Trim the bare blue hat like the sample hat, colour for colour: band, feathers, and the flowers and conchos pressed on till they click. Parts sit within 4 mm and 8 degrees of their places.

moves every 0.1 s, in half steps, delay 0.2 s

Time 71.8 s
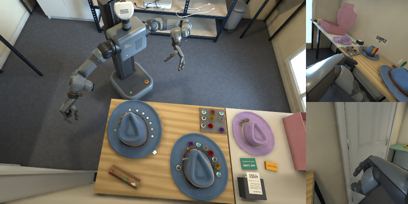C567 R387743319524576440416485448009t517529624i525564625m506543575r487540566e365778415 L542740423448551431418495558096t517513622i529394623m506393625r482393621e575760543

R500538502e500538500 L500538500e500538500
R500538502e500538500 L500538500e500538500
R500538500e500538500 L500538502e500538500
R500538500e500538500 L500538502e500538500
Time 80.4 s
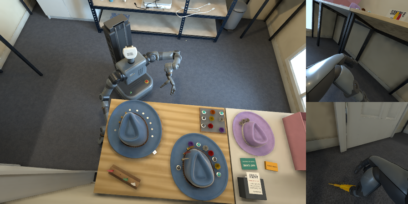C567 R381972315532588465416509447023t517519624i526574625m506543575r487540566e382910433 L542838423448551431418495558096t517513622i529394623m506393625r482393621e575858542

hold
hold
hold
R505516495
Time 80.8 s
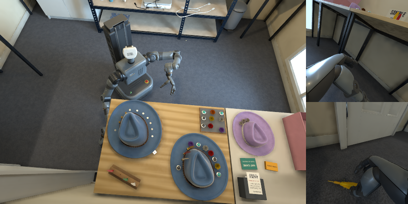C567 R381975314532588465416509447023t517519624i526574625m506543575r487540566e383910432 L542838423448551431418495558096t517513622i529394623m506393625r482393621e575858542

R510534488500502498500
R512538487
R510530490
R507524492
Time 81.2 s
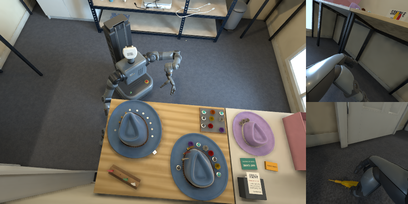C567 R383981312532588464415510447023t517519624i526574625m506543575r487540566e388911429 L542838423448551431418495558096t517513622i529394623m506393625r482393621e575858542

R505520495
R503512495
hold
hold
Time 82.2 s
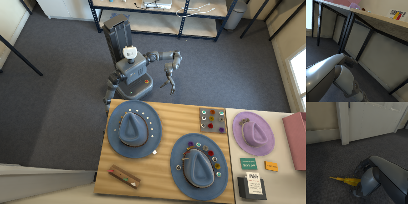C567 R384986311532588464415510448023t517519624i526574625m506543575r487540566e392911426 L542838423448551431418495558096t517513622i529394623m506393625r482393621e575858542

R500506500
hold
R500504500
R500504500
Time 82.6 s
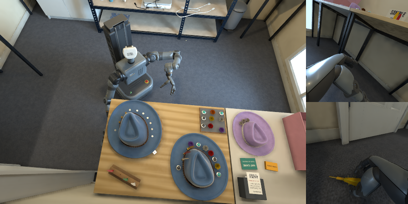C567 R384987311532588464415510448023t517519624i526574625m506543575r487540566e392911425 L542838423448551431418495558096t517513622i529394623m506393625r482393621e575858542

R500506500
R500504500
R500504500
R500504500
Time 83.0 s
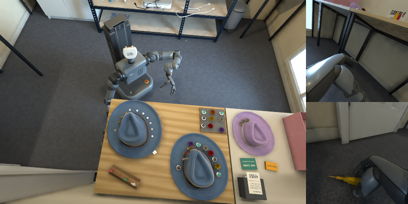C567 R384988311532588464415510448023t517519624i526574625m506543575r487540566e393911425 L542838423448551431418495558096t517513622i529394623m506393625r482393621e575858542

R500504500
R500504500
R500506500
R500500500 B500500500
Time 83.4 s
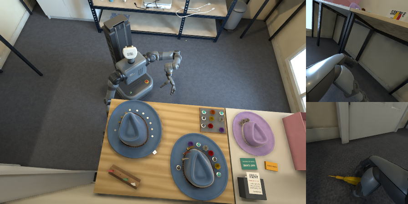C567 R384989311532588464415509448023t517519624i526573625m506543575r487540566e393911424 L542838423448551431418495558096t517513622i529394623m506393625r482393621e575858542

Ri500502501
hold
hold
hold
Ri500502500
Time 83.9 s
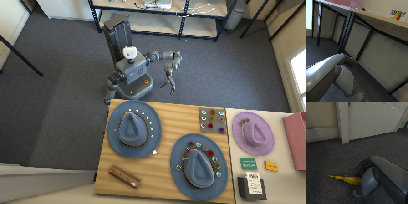C567 R384989311532588464415509448023t517519624i526573625m506543575r487540566e393911424 L542838423448551431418495558096t517513622i529394623m506393625r482393621e575858542

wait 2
R502500500t500502500i500499500
Rt500506500i499495500
hold
R500500500t500505500i499494500
Rt500505500i499494500
Rt500505500i499494500
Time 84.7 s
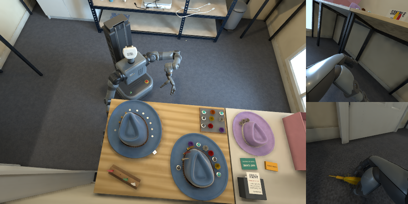C567 R384989311532588464415510448015t517524624i526569625m506543575r487540566e393911424 L542838423448551431418495558096t517513622i529394623m506393625r482393621e575858542

Ri499494500
Rt500505500i499494500
Rt500505500i499494500
Rt500506500i499493500
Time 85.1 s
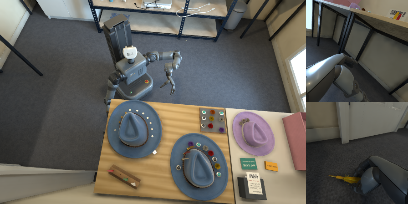C567 R384989311532588464415510448007t517529624i525562625m506543575r487540566e393911424 L542838423448551431418495558096t517513622i529394623m506393625r482393621e575858542

Rt500501499i499493499
Rt500504499i499495498m500500499
Rt500505498i499495497m500500497r500500498
Rr500500497
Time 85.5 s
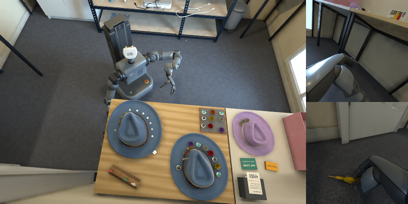C567 R384988311532588464415510448001t517532624i524555625m506544575r487540566e393911424 L542838423448551431418495558096t517513622i529394623m506393625r482393621e575858542

Rm500500497
Rm500500497r500500497
Rm500500497
Rr500501498
R500498500
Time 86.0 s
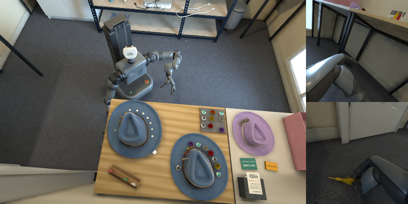C567 R384989311532588464415510448000t517534623i524555624m506544571r487540563e393911424 L542838423448551431418495558096t517513622i529394623m506393625r482393621e575858542

R500494500
R500490500
R500488500
R500486500i500499500
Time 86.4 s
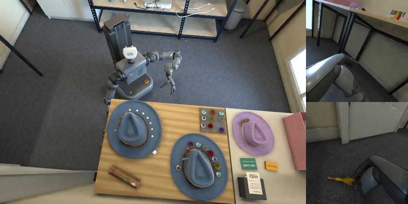C567 R384987311532588464415510448000t517534623i524555624m506544569r487541561e393911425 L542838423448551431418495558096t517513622i529394623m506393625r482393621e575858542

R500484500
R500482500
R500482500
R500482500
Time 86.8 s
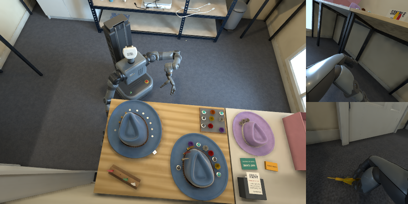C567 R384985311532588464415510448000t517534623i524555624m506544569r487541561e391911426 L542838423448551431418495558096t517513622i529394623m506393625r482393621e575858542

R500484500
hold
R500496500
hold
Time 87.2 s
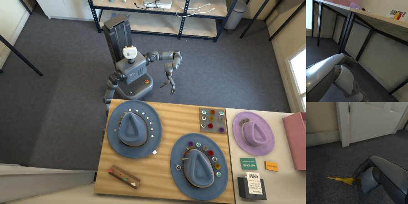C567 R384981311532588464415510448000t517534623i524555624m506544569r487541561e389911428 L542838423448551431418495558096t517513622i529394623m506393625r482393621e575858542

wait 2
R500498500 L500498500
R500492500e500492498 L500492500e500492500
R500486500e502482498 L500484500e500484500
R500478500e502476498 L500478500e500478500
